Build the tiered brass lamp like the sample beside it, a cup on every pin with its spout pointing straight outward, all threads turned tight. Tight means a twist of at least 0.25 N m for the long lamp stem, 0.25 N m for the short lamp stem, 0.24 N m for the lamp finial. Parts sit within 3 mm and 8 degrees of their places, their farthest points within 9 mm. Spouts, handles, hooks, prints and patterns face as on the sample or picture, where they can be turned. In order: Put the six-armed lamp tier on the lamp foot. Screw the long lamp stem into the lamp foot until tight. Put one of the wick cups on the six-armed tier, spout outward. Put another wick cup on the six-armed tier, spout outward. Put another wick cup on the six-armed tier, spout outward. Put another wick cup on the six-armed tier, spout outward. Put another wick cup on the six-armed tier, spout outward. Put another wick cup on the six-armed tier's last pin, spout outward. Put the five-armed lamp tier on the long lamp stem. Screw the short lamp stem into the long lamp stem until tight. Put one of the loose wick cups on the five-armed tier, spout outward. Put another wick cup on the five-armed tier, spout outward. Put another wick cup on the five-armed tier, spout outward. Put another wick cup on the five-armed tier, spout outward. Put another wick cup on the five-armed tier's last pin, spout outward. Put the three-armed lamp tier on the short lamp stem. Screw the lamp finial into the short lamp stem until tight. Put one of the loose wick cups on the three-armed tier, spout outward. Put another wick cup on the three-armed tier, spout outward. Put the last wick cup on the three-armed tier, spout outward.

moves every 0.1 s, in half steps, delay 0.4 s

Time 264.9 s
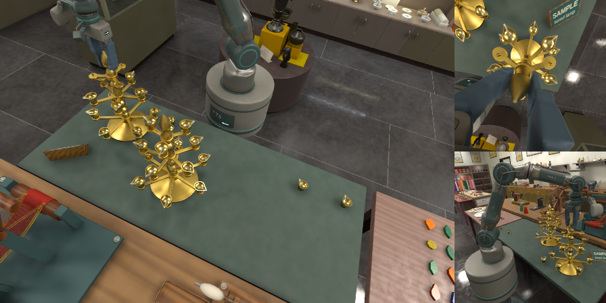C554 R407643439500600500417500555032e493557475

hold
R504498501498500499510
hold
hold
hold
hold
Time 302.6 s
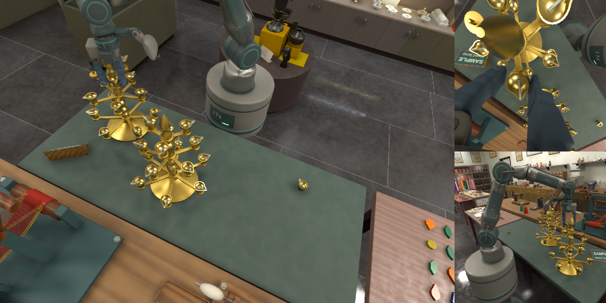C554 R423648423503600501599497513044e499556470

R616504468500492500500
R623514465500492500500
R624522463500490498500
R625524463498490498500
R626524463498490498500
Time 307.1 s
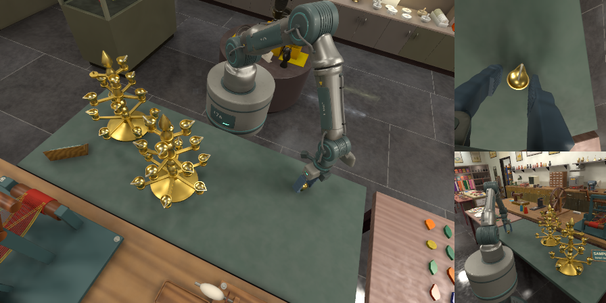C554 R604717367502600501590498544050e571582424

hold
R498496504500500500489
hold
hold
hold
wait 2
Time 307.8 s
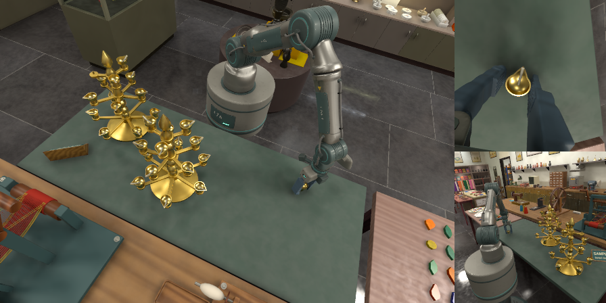C554 R604720367502600502590498544044e572585423

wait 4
R498496504
hold
hold
hold
R496474505498498499500
R485450508498496499500
R461426516500494500500
R433416527502490501500
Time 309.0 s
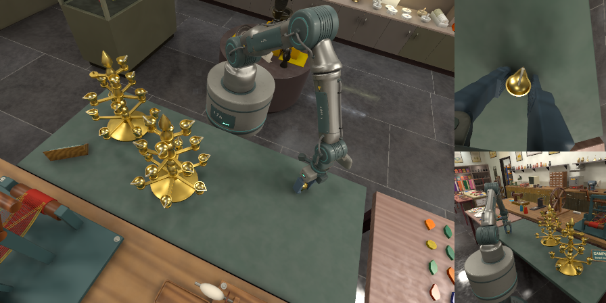C554 R603720367502600502590498544036e572584423

R414412532502488501500
R403416536499488502500
R399422536501486503500
R397426536501484503500
R396428536502484501500
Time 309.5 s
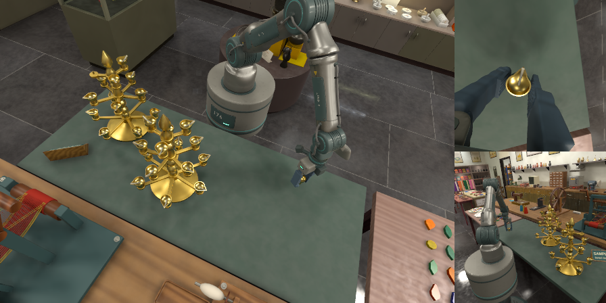C554 R596707370502600501588498548036e565574430

R394430539502484501500
R391430537500484503500
R391432537500482503500
R391432535500482503500
R390434534502484501500
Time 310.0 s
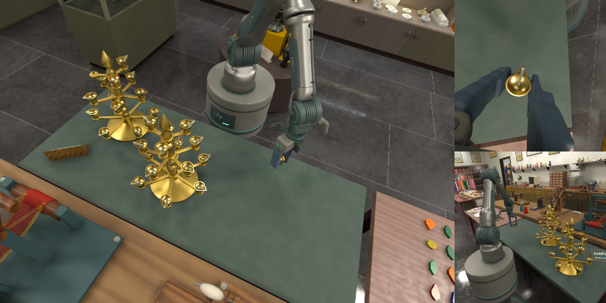C554 R571688378502600501581497559036e548559446

R388436534503484503500
R387438534501484504500
R386438534500484503500
R386438535500484503500
R385440534501484502500
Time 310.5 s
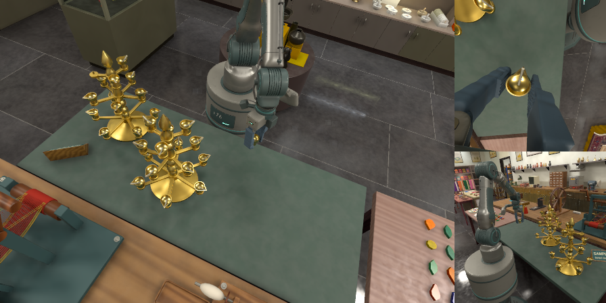C554 R543671387503600501571497571036e536551464

R385440532502484503500
R385442533501484504500
R385444534501484504500
R383446536501484502500
R381446535501484502500
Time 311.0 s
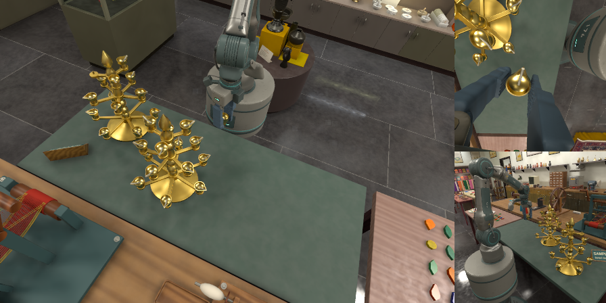C554 R514655396502600502560497580036e531548478

R383448537502484503500
R385450539500484504500
R384452540500484504500
R382454541501484502500
R381456542501484502500
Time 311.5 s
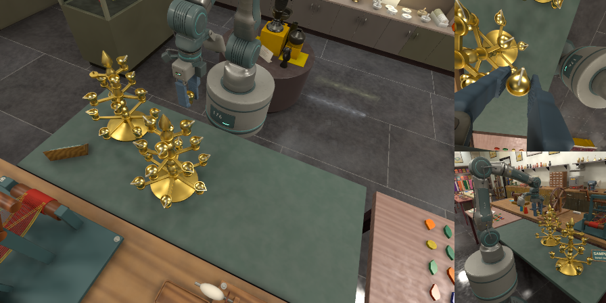C554 R484641404502600502547497588036e528548481

R381458542501484502500
R383460546501484504500
R383464548501484504500
R382468551501484502500
R382474553501484502500
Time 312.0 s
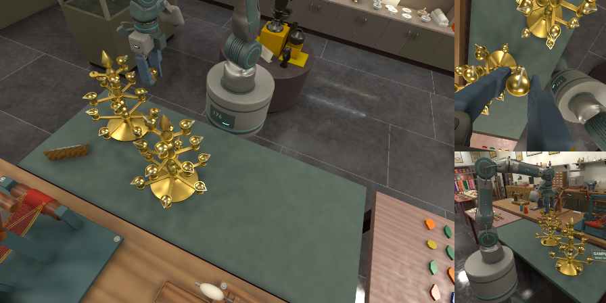C554 R454629414501600502534498594036e521549479

R381486556500486502500
R385500557501488504500
R392524555501488504500
R402550549502488502500
R426580538502486502500
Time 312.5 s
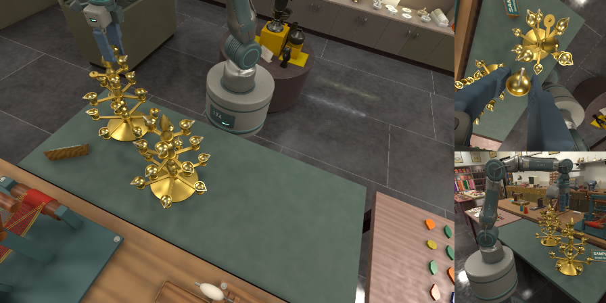C554 R424621427501600502520498598036e505553475

R450600525500484502500
R477590514500486504500
R492566506500490504500
R500534502
hold
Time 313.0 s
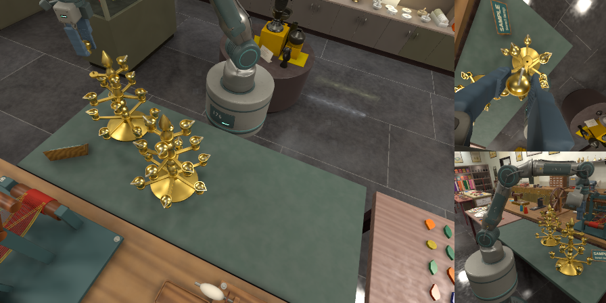C554 R397630440501600503508497600036e486561473

R502498500500500500500
hold
hold
R504500500500500498500
R506506502500500496500
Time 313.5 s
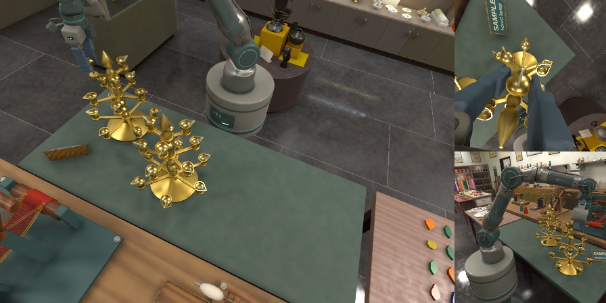C554 R394645441499600503501497600036e483563473

R506510502
R504510500
R504510500
R504510500
R504512502
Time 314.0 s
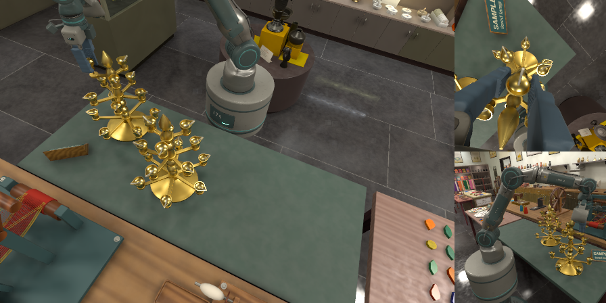C554 R394646441500600503500497600036e482563473

R502512502
R502506502
hold
hold
R502498502500500500511
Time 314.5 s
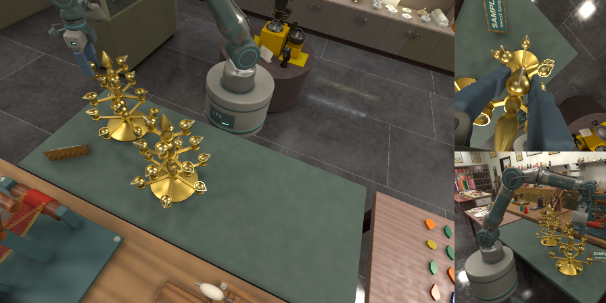C554 R395650441501600503500497600036e481564472

hold
hold
hold
R504496502
R504496504
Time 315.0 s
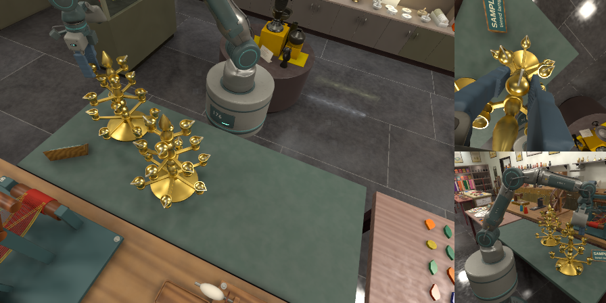C554 R395651441501600503500497600045e481564472

R502496506
hold
hold
hold
hold
R504498500
